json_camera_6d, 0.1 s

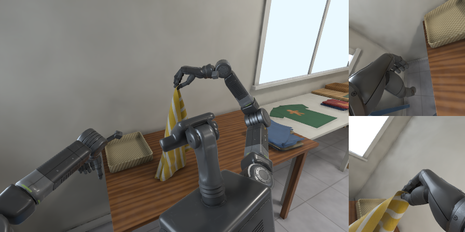R 12 -145 847, -62 65 45, -76 -64 -12, 0, tips 16 37 125, 21 51 126, 4 50 126, -13 47 121, -28 49 109. L -321 230 725, 5 91 42, 74 25 -63, 57, tips 15 -11 124, 21 -83 125, 4 -82 125, -12 -82 122, -28 -85 109. Base. Camera 701, -5 -91 -41
{"right": {"position": [0.012, -0.145, 0.847], "rotation": [-0.209, 0.415, -0.885, -0.758, -0.641, -0.122], "gripper": 0.000, "thumb": [0.016, 0.037, 0.125], "index": [0.021, 0.051, 0.126], "middle": [0.004, 0.050, 0.126], "ring": [-0.013, 0.047, 0.121], "little": [-0.028, 0.049, 0.109]}, "left": {"position": [-0.321, 0.230, 0.725], "rotation": [0.672, -0.338, 0.659, 0.739, 0.250, -0.625], "gripper": 0.057, "thumb": [0.015, -0.011, 0.124], "index": [0.021, -0.083, 0.125], "middle": [0.004, -0.082, 0.125], "ring": [-0.012, -0.082, 0.122], "little": [-0.028, -0.085, 0.109]}, "base": [0.000, 0.000, 0.000]}

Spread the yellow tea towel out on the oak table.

{"right": {"position": [0.012, -0.145, 0.847], "rotation": [-0.208, 0.416, -0.885, -0.758, -0.641, -0.122], "gripper": 0.000, "thumb": [0.022, 0.082, 0.098], "index": [0.018, 0.025, 0.112], "middle": [0.005, 0.035, 0.118], "ring": [-0.013, 0.047, 0.121], "little": [-0.028, 0.049, 0.109]}, "left": {"position": [-0.320, 0.230, 0.724], "rotation": [0.672, -0.340, 0.658, 0.739, 0.250, -0.625], "gripper": 0.057, "thumb": [0.015, -0.011, 0.124], "index": [0.021, -0.083, 0.125], "middle": [0.004, -0.082, 0.126], "ring": [-0.012, -0.082, 0.122], "little": [-0.027, -0.085, 0.110]}, "base": [0.000, 0.000, 0.000]}
